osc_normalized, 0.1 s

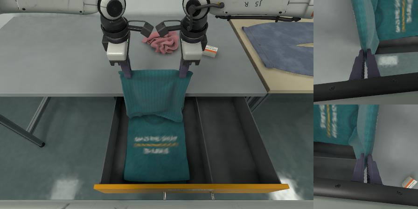R 569 -95 323, 17 0 -99, 99 1 17, 7. L 568 106 323, 18 0 -98, -98 0 -18, 7. Base. Head 0 54. Camera 143 0 718, 58 0 -81, 0 -100 0

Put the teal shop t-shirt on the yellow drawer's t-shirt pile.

[-0.044, -0.002, -0.033, 0.000, 0.000, 0.000, 0.94, -0.044, 0.000, -0.032, 0.000, 0.000, 0.000, 0.91, 0.000, 0.000, 0.000, 0.000, 0.000]
